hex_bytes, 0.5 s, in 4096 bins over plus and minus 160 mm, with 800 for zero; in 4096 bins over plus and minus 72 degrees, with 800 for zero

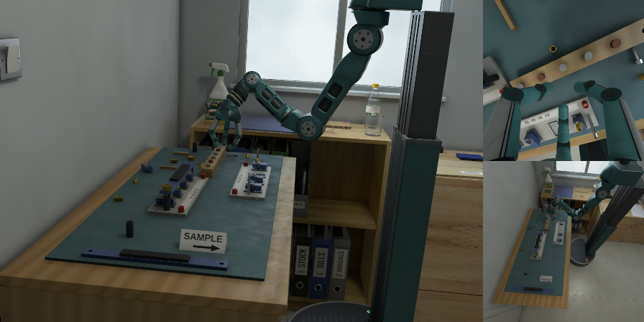R -43 455 1822, -12 99 2, 87 10 48, 40, tips 0 -28 152, 25 14 152, -25 14 152. Base. Camera 1409, 1 27 96, 100 -5 0

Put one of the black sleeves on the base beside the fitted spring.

DA67D38B8821834A9FBA0800800800800800800800800800800800800
